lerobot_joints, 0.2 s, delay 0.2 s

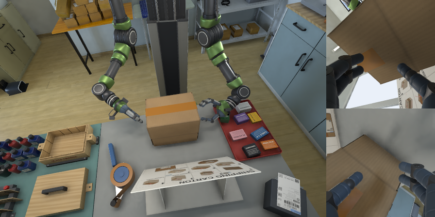R joints 16 -6 82 80 -72 99, 462 -127 895, 12 63 -77, -63 -55 -55, 59, tips 0 -39 145, 12 38 147, -12 38 146. L joints 43 -2 58 76 -75 -163, 415 214 911, 36 -91 20, 64 9 -77, 55, tips 0 37 145, 12 -36 146, -12 -36 147. Torso joints 782. Base. Camera 924 138 1611, -59 -15 -79, -11 99 -11
{"right_j1.pos": 15.5, "right_j2.pos": -6.2, "right_j3.pos": 82.4, "right_j4.pos": 79.8, "right_j5.pos": -72.2, "right_j6.pos": 99.2, "right_grip.pos": 47, "right_thumb_x.pos": 0.0, "right_thumb_y.pos": -38.7, "right_thumb_z.pos": 145.0, "right_index_x.pos": 11.5, "right_index_y.pos": 38.0, "right_index_z.pos": 146.8, "right_middle_x.pos": -11.5, "right_middle_y.pos": 37.7, "right_middle_z.pos": 146.4, "left_j1.pos": 42.5, "left_j2.pos": -2.4, "left_j3.pos": 57.6, "left_j4.pos": 76.0, "left_j5.pos": -75.4, "left_j6.pos": -162.9, "left_grip.pos": 44, "left_thumb_x.pos": 0.0, "left_thumb_y.pos": 36.8, "left_thumb_z.pos": 145.3, "left_index_x.pos": 11.5, "left_index_y.pos": -35.8, "left_index_z.pos": 146.5, "left_middle_x.pos": -11.5, "left_middle_y.pos": -35.7, "left_middle_z.pos": 146.6, "t1.pos": 781.6, "forward.pos": 0.0, "left.pos": 0.0, "turn_left.pos": 0.0}

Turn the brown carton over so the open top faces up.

{"right_j1.pos": 14.8, "right_j2.pos": -6.4, "right_j3.pos": 82.5, "right_j4.pos": 80.0, "right_j5.pos": -71.5, "right_j6.pos": 99.3, "right_grip.pos": 47, "right_thumb_x.pos": 0.0, "right_thumb_y.pos": -38.9, "right_thumb_z.pos": 145.1, "right_index_x.pos": 11.5, "right_index_y.pos": 38.5, "right_index_z.pos": 146.7, "right_middle_x.pos": -11.5, "right_middle_y.pos": 37.7, "right_middle_z.pos": 146.5, "left_j1.pos": 41.7, "left_j2.pos": -2.7, "left_j3.pos": 57.7, "left_j4.pos": 76.4, "left_j5.pos": -74.4, "left_j6.pos": -162.9, "left_grip.pos": 44, "left_thumb_x.pos": 0.0, "left_thumb_y.pos": 37.2, "left_thumb_z.pos": 145.1, "left_index_x.pos": 11.5, "left_index_y.pos": -35.4, "left_index_z.pos": 146.4, "left_middle_x.pos": -11.5, "left_middle_y.pos": -36.0, "left_middle_z.pos": 146.7, "t1.pos": 781.6, "forward.pos": 0.0, "left.pos": 0.0, "turn_left.pos": 0.0}
